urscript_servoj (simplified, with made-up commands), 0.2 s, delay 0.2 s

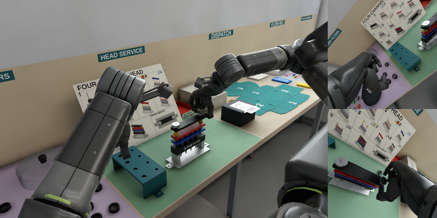R joints 124 35 -98 112 75 -84 85, 508 -103 995, 0 0 -100, 99 -13 0, 21, tips 14 21 106, 17 72 107, 6 44 68, -10 42 59, -22 41 54. L joints 121 69 -80 120 88 -85 43, 443 269 1053, 0 0 -100, -99 17 0, 16, tips 17 -25 106, 17 -69 107, 6 -43 74, -10 -41 66, -22 -39 60. Torso joints 198. Base. Camera 3 489 1390, 70 -58 -43, -65 -76 -4
right: servoj([2.1609, 0.6047, -1.7174, 1.9471, 1.3102, -1.4702, 1.4892])
right: rq_move(198)
right: set_thumb([0.014, 0.021, 0.106])
right: set_index([0.017, 0.072, 0.107])
right: set_middle([0.006, 0.044, 0.068])
right: set_ring([-0.010, 0.042, 0.059])
right: set_little([-0.022, 0.041, 0.054])
left: servoj([2.1101, 1.2064, -1.3950, 2.1010, 1.5347, -1.4891, 0.7483])
left: rq_move(212)
left: set_thumb([0.017, -0.025, 0.106])
left: set_index([0.017, -0.069, 0.107])
left: set_middle([0.006, -0.043, 0.074])
left: set_ring([-0.010, -0.041, 0.066])
left: set_little([-0.022, -0.039, 0.060])
set_torso([0.198])
set_base([0.000, 0.000, 0.0000])

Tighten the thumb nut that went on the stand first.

right: servoj([2.1185, 0.7285, -1.6760, 1.9481, 1.3917, -1.2231, 0.9748])
right: rq_move(196)
right: set_thumb([0.017, 0.021, 0.107])
right: set_index([0.017, 0.072, 0.108])
right: set_middle([0.006, 0.043, 0.073])
right: set_ring([-0.010, 0.041, 0.065])
right: set_little([-0.022, 0.040, 0.058])
left: servoj([2.1131, 1.2065, -1.3929, 2.1012, 1.5370, -1.4918, 0.7485])
set_base([0.000, 0.000, -0.0009])
